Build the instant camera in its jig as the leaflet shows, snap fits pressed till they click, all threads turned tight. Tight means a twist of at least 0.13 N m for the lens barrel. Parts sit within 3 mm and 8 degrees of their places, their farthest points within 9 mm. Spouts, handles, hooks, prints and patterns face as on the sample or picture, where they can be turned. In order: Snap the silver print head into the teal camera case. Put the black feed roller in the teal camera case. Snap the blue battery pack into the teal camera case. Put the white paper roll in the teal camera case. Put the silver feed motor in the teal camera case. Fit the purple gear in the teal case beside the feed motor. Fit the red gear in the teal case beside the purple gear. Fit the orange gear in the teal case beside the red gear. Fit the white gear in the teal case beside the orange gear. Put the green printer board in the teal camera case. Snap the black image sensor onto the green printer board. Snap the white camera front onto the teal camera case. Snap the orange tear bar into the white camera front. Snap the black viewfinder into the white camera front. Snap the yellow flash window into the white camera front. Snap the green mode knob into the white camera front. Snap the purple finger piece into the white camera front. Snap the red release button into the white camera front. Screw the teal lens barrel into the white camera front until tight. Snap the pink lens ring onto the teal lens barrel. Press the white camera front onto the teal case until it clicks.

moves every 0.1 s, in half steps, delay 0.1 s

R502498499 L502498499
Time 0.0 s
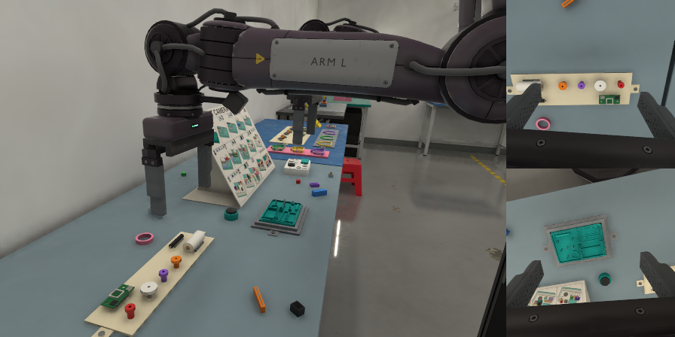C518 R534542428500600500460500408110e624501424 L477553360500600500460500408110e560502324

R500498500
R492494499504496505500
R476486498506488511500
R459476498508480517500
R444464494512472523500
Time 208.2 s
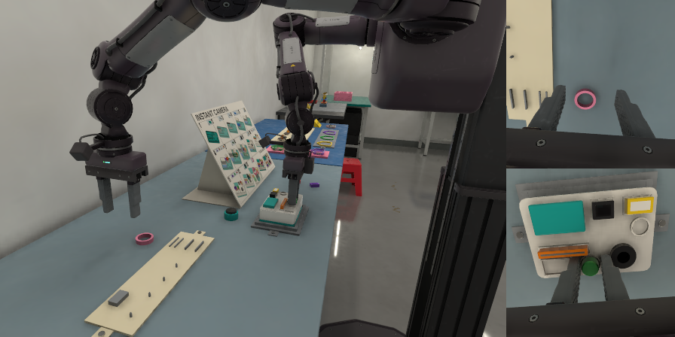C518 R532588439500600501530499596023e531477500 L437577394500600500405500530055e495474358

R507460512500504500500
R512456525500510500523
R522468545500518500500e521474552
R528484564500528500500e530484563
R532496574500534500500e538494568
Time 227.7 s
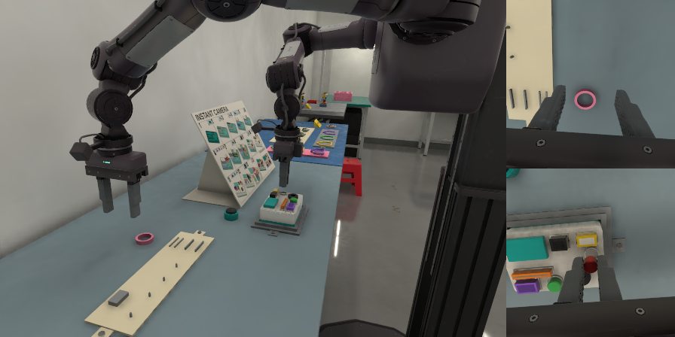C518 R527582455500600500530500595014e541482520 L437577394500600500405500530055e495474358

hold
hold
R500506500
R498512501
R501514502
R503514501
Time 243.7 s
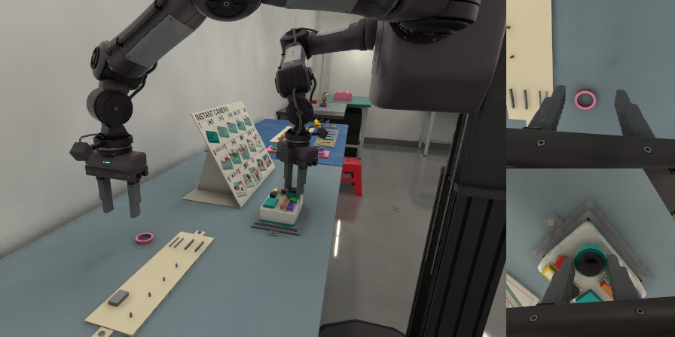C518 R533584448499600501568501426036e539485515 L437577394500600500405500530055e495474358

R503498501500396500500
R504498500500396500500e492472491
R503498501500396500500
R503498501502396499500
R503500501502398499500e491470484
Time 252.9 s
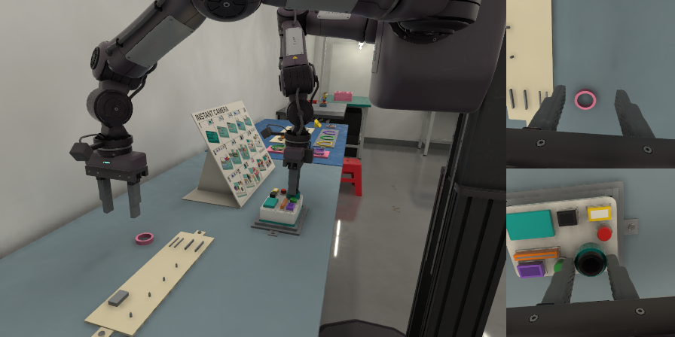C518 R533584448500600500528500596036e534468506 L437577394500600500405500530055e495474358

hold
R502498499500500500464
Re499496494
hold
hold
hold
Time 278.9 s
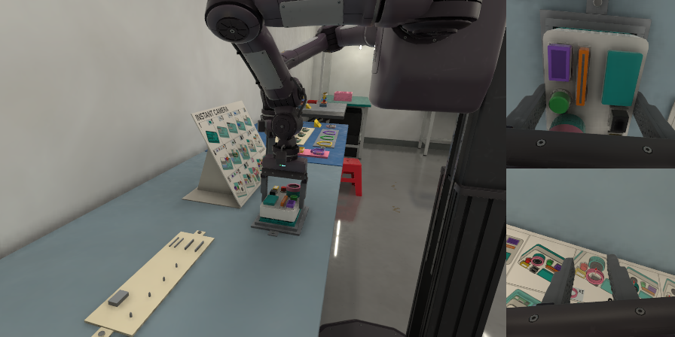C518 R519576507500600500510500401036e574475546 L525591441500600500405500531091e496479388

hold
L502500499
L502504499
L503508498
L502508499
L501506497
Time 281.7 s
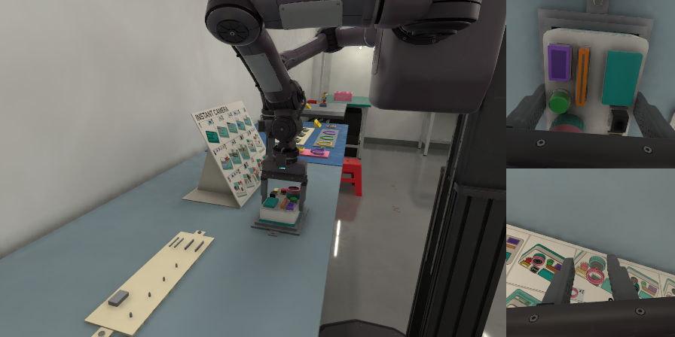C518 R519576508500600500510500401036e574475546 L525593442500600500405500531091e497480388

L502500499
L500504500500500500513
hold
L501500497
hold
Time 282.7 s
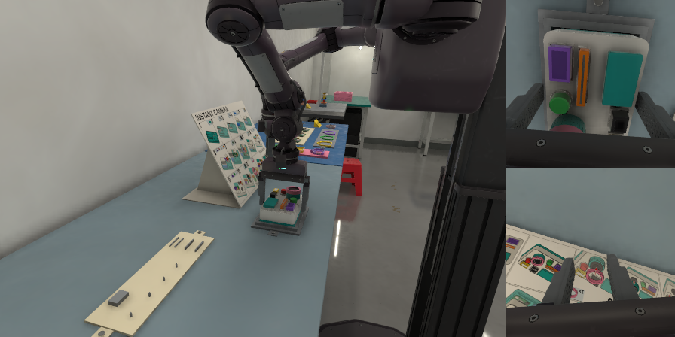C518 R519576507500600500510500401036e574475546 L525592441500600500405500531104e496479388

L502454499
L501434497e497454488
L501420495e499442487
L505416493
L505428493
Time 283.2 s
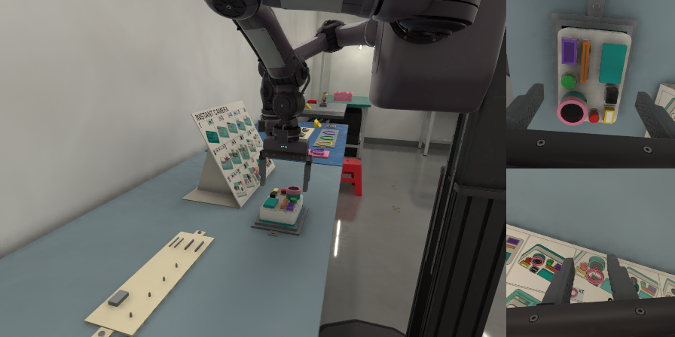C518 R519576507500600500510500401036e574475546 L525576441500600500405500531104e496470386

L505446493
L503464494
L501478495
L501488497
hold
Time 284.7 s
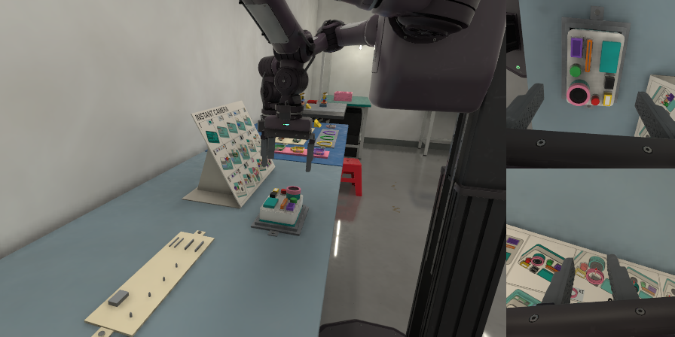C518 R519576507500600500510500401036e574475546 L526565440500600500405500531104e496462381

done
